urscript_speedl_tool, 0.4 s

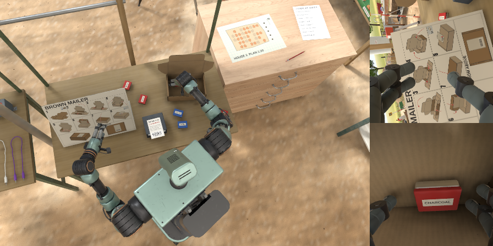R 67 1577 800, -3 93 37, -100 0 -8, 102, tips 0 -57 146, 12 68 145, -12 56 147. L -329 1350 410, 16 49 86, -15 87 -47, 44, tips 0 31 145, 12 -30 147, -12 -30 146. Base. Camera 1601, 6 95 32, 100 -6 0

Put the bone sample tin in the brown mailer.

speedl(in_tool([-0.039, -0.001, -0.108, 0.00, 0.00, 0.00]), a=5) # right
rq_move(58) # right
set_thumb([0.000, 0.000, 0.000]) # right
set_index([0.000, -0.014, 0.002]) # right
set_middle([0.000, 0.000, 0.000]) # right
speedl(in_tool([0.000, 0.000, 0.000, 0.00, 0.00, 0.00]), a=5) # left
rq_move(167) # left
set_thumb([0.000, 0.000, 0.000]) # left
set_index([0.000, 0.000, 0.000]) # left
set_middle([0.000, 0.000, 0.000]) # left
set_base([0.000, 0.000, 0.000])
